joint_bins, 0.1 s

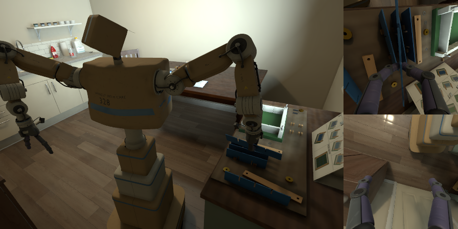R joints -38 136 19 130 -46 10 67, 296 -367 148, 0 0 -100, 0 100 0, 126, tips 0 -74 146, 0 74 147. L joints 4 123 -56 113 -58 7 73, 25 648 143, -42 19 -89, -81 37 46, 0, tips 0 8 145, 0 -7 146. Torso joints 519. Base. Camera 769 512 713, -82 -29 -49, -30 95 -6

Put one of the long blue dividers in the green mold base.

128 128 128 128 128 128 128 255 128 128 128 128 128 128 143 139 102 137 150 121 93 0 128 128 128 128 128 128 128 128 128 128
